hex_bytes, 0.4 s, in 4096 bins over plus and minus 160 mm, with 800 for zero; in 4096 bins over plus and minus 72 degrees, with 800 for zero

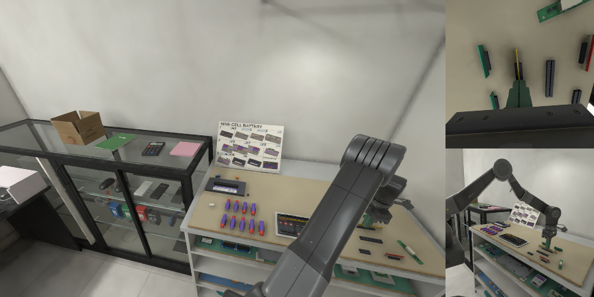R 619 665 498, 0 100 0, -21 0 -98, 1. Base. Camera 1552, 0 50 87, 100 0 0

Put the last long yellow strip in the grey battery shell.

7EB806777800800800FF2800800800
